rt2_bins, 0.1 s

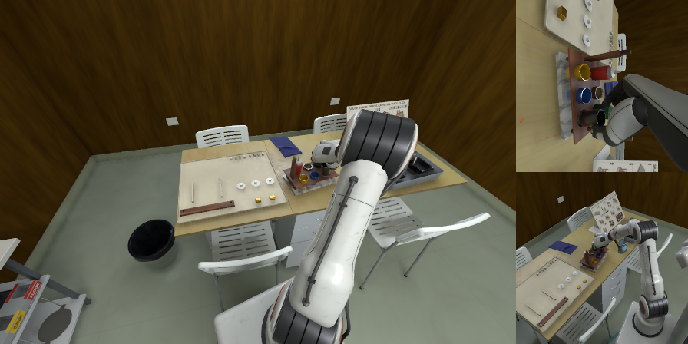R 567 -490 126, 26 -54 -80, 83 54 -10, 23, tips 22 35 176, 22 96 178, 10 64 89, -14 61 80, -31 59 73. Base. Head -24 43. Camera 17 121 794, 66 -29 -69, -40 -91 0

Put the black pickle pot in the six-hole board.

0 128 129 126 130 127 128 240 128 128 128 128 128 128 128 128 128 128 128 128 128 128 128 128 128 128 128 128
